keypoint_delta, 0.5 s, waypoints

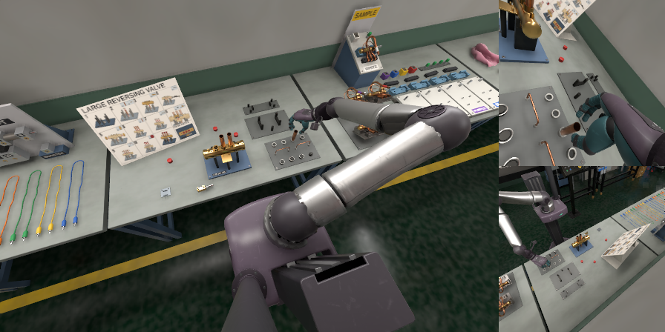R 235 727 579, -1 100 0, -79 -1 62, 31, tips 15 24 125, 24 70 125, 6 70 125, -10 40 66, -21 39 60. Base. Camera 823, 0 89 46, 100 0 0

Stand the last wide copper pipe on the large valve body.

R500517499t500500500i500500500m500500500r500500499l500500500 B500500500
